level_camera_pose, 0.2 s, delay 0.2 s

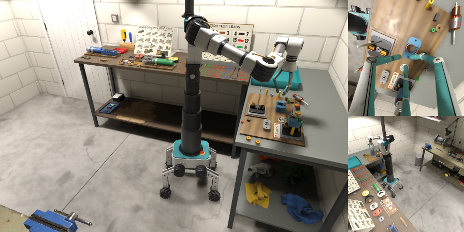R 655 668 1274, -2 100 1, 88 2 -47, 31, tips 0 -22 200, 19 11 199, -19 11 199. Base. Camera 1658, -1 54 84, 100 2 0
R664667569498600501588502453031t500500500i500500500m500500500 B500500500

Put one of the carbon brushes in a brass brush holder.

R686691562499600500557500418031i499500500
